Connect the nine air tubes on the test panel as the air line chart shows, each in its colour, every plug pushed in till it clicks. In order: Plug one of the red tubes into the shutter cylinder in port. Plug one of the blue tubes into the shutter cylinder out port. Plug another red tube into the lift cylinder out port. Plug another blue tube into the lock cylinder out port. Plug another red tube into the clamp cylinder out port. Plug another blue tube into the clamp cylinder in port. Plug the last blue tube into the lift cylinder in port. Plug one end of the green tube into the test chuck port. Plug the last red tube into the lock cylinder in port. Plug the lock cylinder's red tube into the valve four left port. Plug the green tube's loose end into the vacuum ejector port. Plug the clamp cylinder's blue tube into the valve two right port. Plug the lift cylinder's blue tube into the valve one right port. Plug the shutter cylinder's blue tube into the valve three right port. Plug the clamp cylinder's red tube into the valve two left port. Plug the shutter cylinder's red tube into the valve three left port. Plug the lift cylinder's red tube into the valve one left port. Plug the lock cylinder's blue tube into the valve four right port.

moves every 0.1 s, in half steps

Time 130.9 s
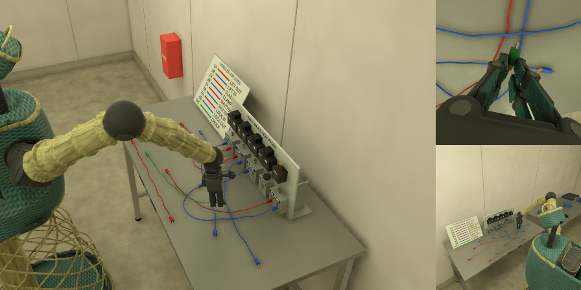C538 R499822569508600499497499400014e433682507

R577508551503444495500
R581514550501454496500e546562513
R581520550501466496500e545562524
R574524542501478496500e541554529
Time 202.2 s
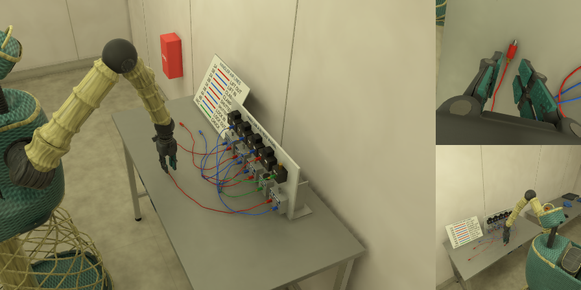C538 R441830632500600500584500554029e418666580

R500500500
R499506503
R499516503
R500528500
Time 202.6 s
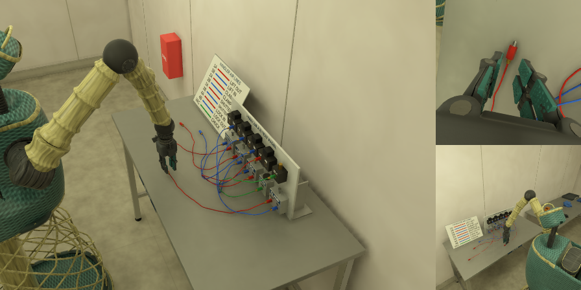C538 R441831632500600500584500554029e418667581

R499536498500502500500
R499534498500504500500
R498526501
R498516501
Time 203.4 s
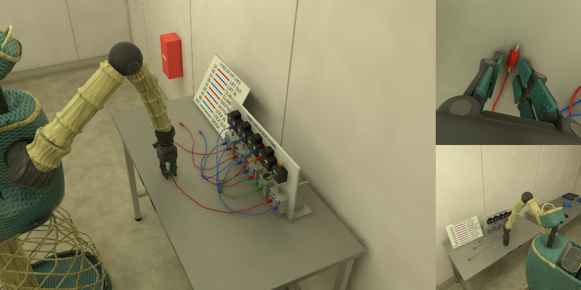C538 R441839632500600500585500553029e420672587

hold
hold
hold
R500498500
R504480501500504500500
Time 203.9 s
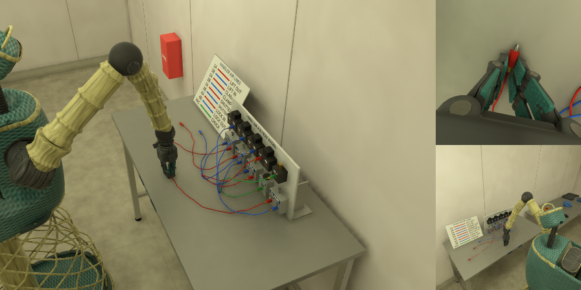C538 R441840632500600500585500553014e420672587

R513454502500508500500
R525432500500524500500
R536422501500546500500
R543420503500560500500
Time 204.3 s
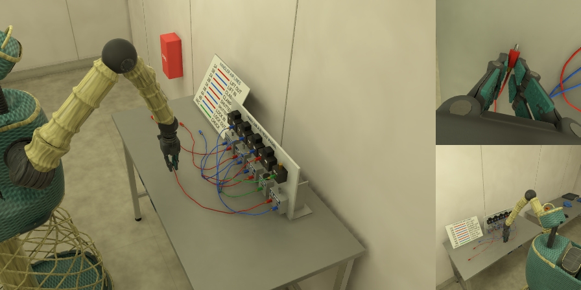C538 R446826632500600500594500535014e416665579

R547424504500562500500
R550426505500562500500
R551428503500562500500
R556430504500562500500
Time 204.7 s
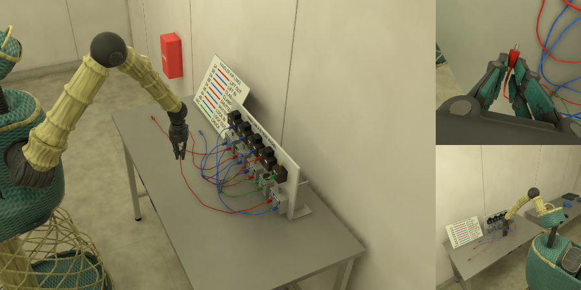C538 R455812633500600500600500495014e409657576

R560432504500562500500
R562436504500562500500
R564438505500562500500
R569440506500562500500
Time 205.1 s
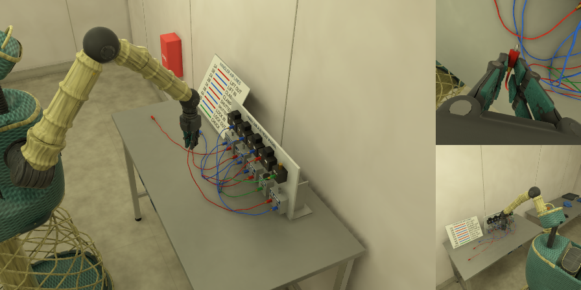C538 R470796634500600500583500445014e404655578

R573444506500562500500
R583462512499556498500
R594484519499546498500
R593508523500532500500
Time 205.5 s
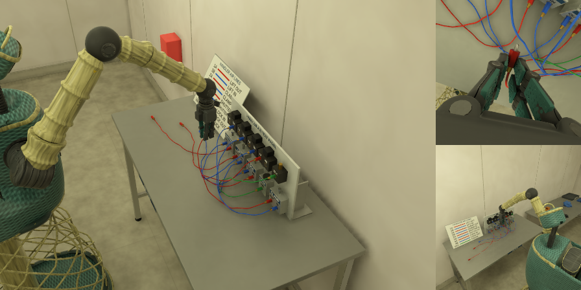C538 R488787636500600500554500416014e406659586

R582520522500520500500
R566522517499512498500
R548518514501508497500
R535514512501506497500
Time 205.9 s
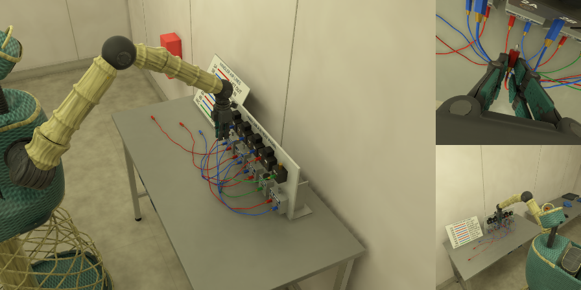C538 R504791640499600500543500410014e415669591

R525510507
R514506504499502498500
hold
hold
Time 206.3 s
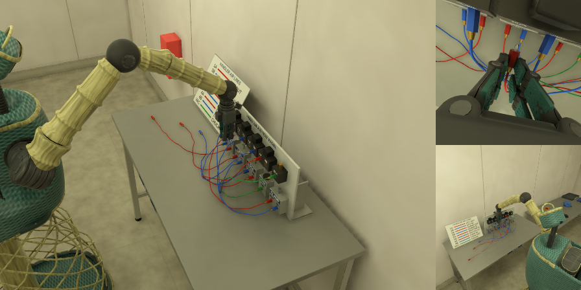C538 R507793642500600500541500409014e417672593

hold
R507500508501500502500
R514500519
R517502520499500503500
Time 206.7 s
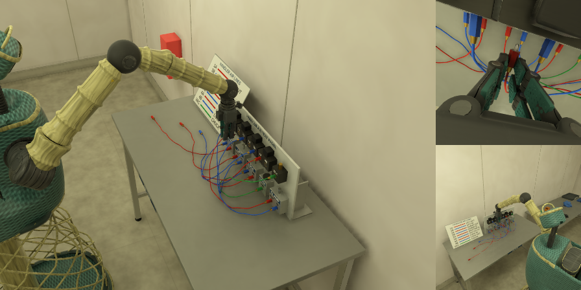C538 R508793643500600500541500409014e418673593

R515500514
R515498508
R512498505
R510500505
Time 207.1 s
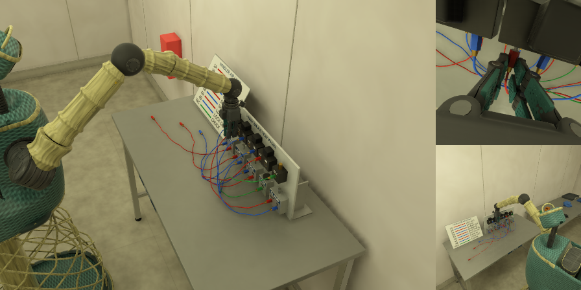C538 R512793645499600500541500409014e421677595

R510500505
R510500505
R512500505
R514500506
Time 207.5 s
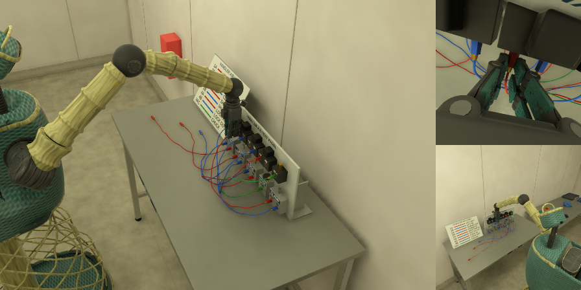C538 R513793646498600499541500409014e422678595

R515500508
R513500507
hold
R505500503
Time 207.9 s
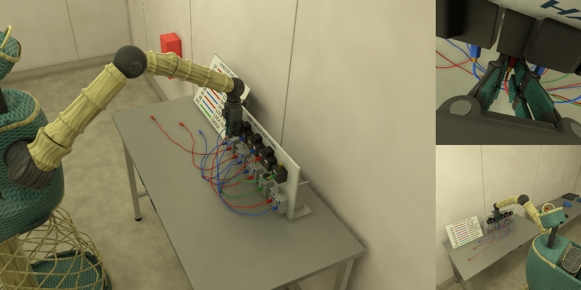C538 R514793647498600499541500409014e422679596

R497500499
hold
R497500499
hold
hold
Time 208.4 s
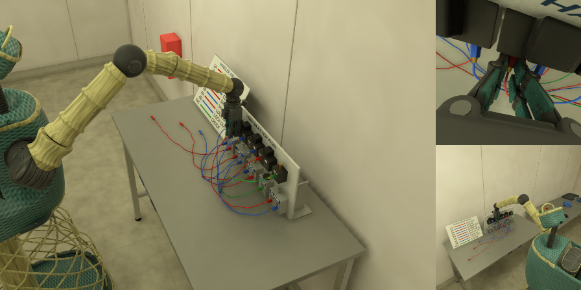C538 R514793647499600500541500409014e422678595

R497500499500500500515
hold
hold
hold
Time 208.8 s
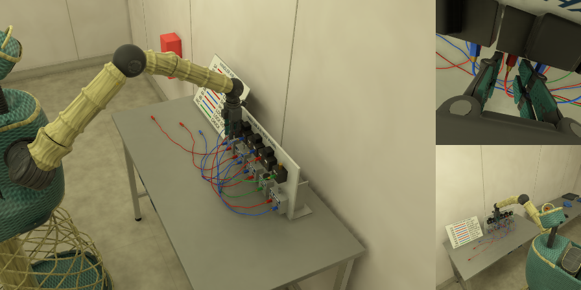C538 R514793646499600500541500409029e421678595

R491488499
R479466494
R453450496500492500500
R416450507500478500500
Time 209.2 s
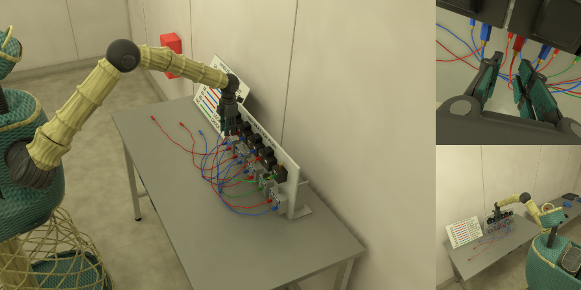C538 R509787645499600500543500410029e417672593

R396464528500466500500
R393486552500456500500
R399508572498452501500
R407522586498452501500
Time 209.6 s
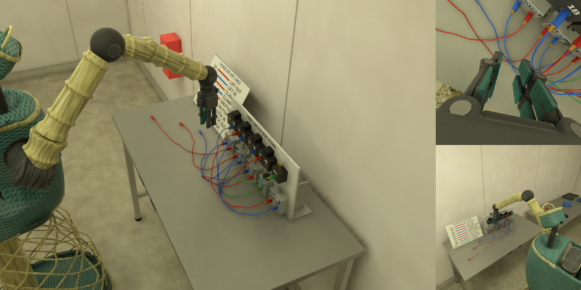C538 R486783655500600500568500427029e405662594

R414528592500454500500
R416530593501456502500
R420532592501456502500
R422532593501454502500
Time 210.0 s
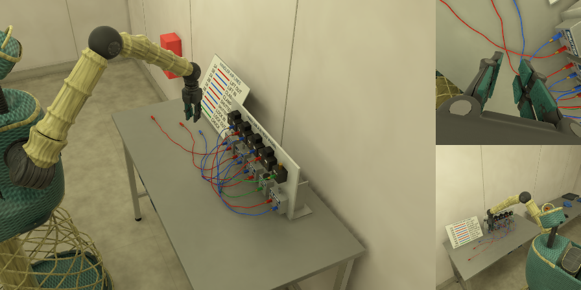C538 R466791678500600499591500458029e401664602

R419532595500454500500
R419532595502456499500
R419532595503456501500
R420532594501454502500
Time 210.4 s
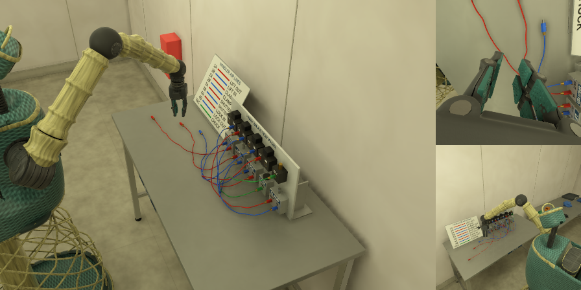C538 R448798698500600499600500491029e399670612

R422532593500456500500
R420532594502456499500
R418532593503456501500
R420532592503456501500e511550541
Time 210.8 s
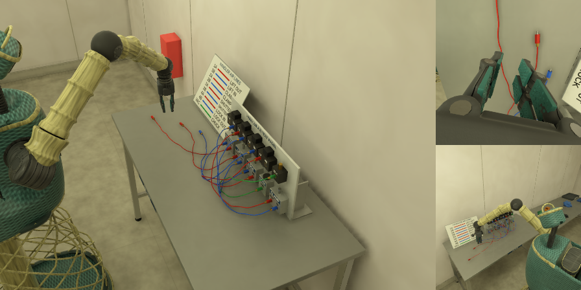C538 R431805718500600499597500525029e396678624

R424538591502458499500e523560539
R427550588502462499500e528572542
R434560577500470500500e531582539
R448568560502482499500e532584536
